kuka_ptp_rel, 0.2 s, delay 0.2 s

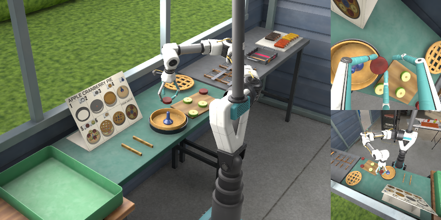R joints 108 47 -95 103 -97 90 -35, 576 -190 114, 23 -13 -96, -1 -99 13, 55, tips 0 -36 199, 25 14 198, -31 19 199. Torso joints 276. Base. Camera -767 1474 1355, 53 -66 -53, -78 -63 0

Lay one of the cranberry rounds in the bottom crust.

PTP_REL {A1 -0.68, A2 -0.23, A3 -0.19, A4 0.12, A5 -0.62, A6 -0.47, A7 0.48}
GRIP(39.6)
